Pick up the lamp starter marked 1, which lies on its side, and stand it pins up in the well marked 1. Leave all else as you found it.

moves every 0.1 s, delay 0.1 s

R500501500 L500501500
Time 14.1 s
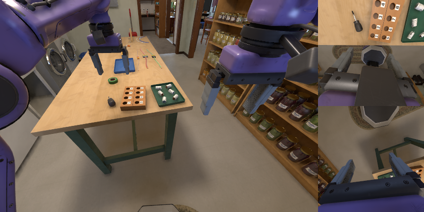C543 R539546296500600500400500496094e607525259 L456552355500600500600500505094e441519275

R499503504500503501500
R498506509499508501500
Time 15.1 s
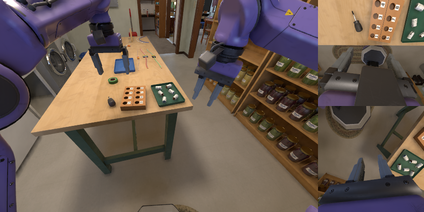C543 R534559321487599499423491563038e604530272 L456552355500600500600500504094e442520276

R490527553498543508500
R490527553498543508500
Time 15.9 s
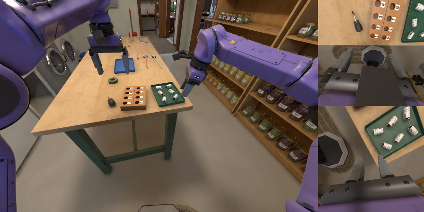C543 R527577358475596512515491598038e596539288 L456552355500600500600500504094e442520276

R491527553498543507500
R492526551499541507500
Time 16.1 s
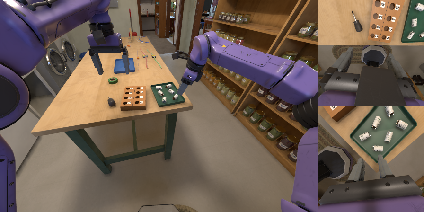C543 R525583369475595518546495589038e590543294 L456552355500600500600500504094e442520276

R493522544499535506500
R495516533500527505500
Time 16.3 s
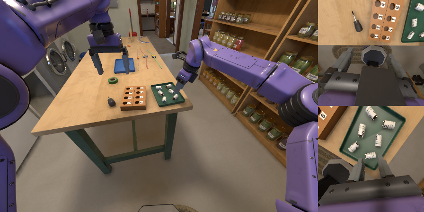C543 R524586376476595521561497579038e587544295 L456552355500600500600500504094e442520275

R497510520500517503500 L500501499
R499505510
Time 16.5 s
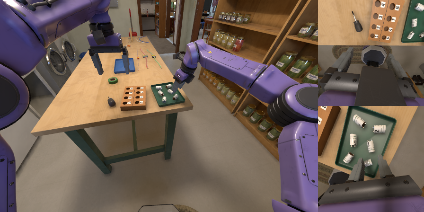C543 R524589381477594524572500569038e583546298 L456552355500600500600500504094e442520275

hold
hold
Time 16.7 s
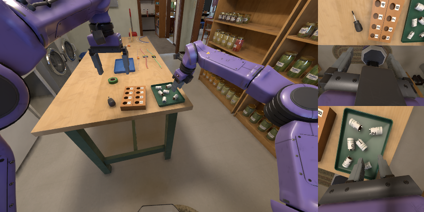C543 R523589383477594525575500566038e582547299 L456552355500600500600500504094e442520275

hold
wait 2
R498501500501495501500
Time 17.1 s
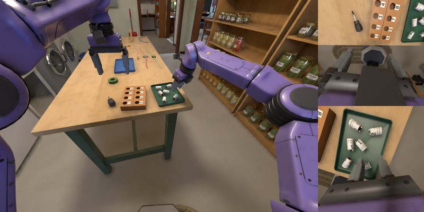C543 R523589383477594526575500566038e582547299 L456552355500600500600500504094e442520275

R496501501501489502500
R493501503502479503500
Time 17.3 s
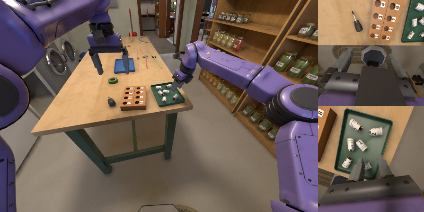C543 R523589383476594525573500568038e582547299 L456552355500600500600500504094e442520276

R491500505503471504492
R489501506504467505500
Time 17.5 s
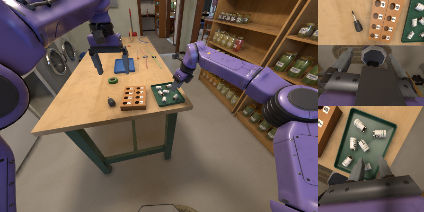C543 R522589383472593523564501577038e582548300 L456552355500600500600500504094e441520276

R488505506504468506500
R487510505503475505500
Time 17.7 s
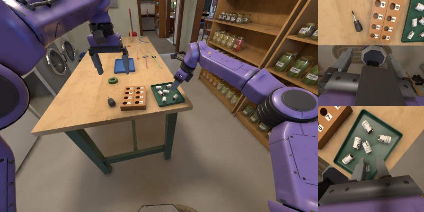C543 R520589385465592519547500588030e580551301 L456552355500600500600500504094e442520275

R488514504502483503500
R489517503
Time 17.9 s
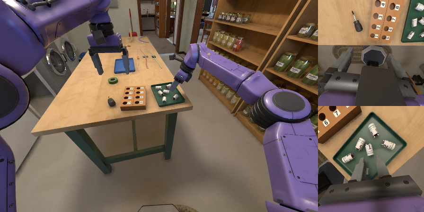C543 R518591385459590514534500594030e578553303 L456552355500600500600500504094e441520275

R491517502
R493516502
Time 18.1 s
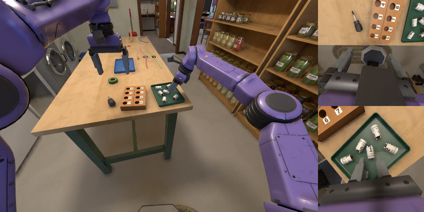C543 R516594386458590513529500596030e576555304 L456552355500600500600500504094e442520275

R494515502
R495512502
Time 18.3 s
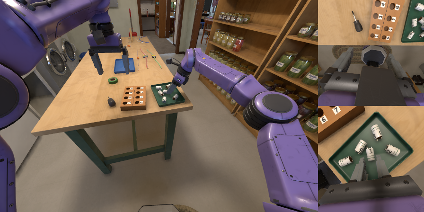C543 R515596386458590513529500596030e575556304 L456552355500600500600500504094e442520275

R496509501500500500470
hold
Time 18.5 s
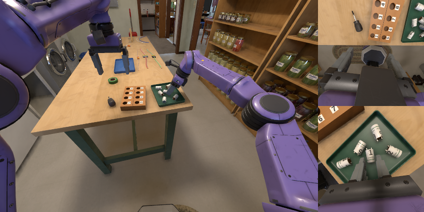C543 R514598387458590513529500596030e574557305 L456552355500600500600500504094e442520275

hold
hold
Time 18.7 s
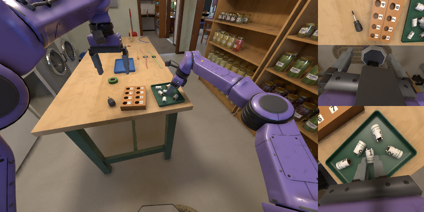C543 R514599387458590513529500596019e574558305 L456552355500600500600500504094e442520276

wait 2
R500498500 L500503501500499498460
R501493500 L501505502500497496460
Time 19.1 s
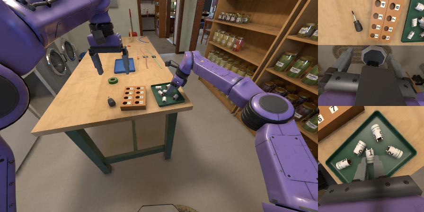C543 R514599387458590513529500596019e574558305 L456552355500600500600500504094e442520276

R502483499 L503508505499495492460
R502474498500500501500 L504509507499493490476
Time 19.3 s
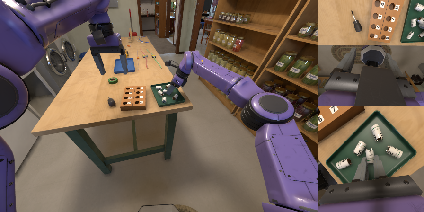C543 R514598387458590513529500596019e574557305 L456553356502600500600498506064e441520276

R497468495501500504500 L506511509498492487500
R490470492502499508500 L506512509498491486500
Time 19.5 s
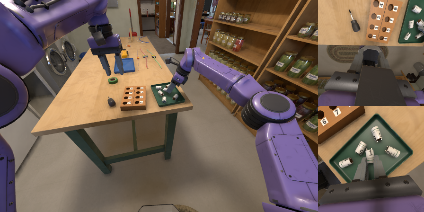C543 R514594387458590513529500596019e574556304 L457554357507600499599493509040e440521277

R478476488503499513500 L506513510498490485500
R468484485504498517500 L506513510499490485500
